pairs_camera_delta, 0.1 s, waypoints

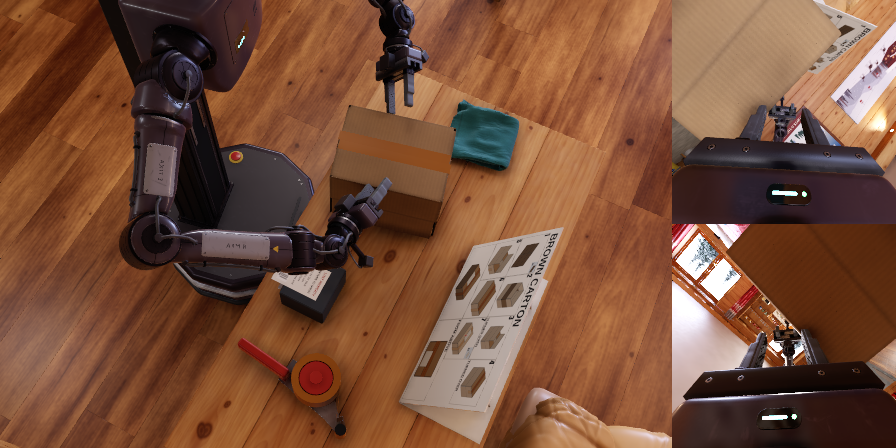R 88 -79 1582, 51 -66 56, -61 18 77, 49. L 146 -272 1676, 1 98 -20, 61 -17 -78, 50. Base. Camera 1624, 0 -42 -91

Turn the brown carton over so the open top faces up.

R: position x=+0 y=-5 z=+6 rotation rx=+0.3 ry=+8.2 rz=-7.6 grip=+1 | L: position x=+0 y=+4 z=+0 rotation rx=-5.6 ry=+10.2 rz=+0.2 grip=+1 | base forward=+0 left=+0 turn_left=+0.0
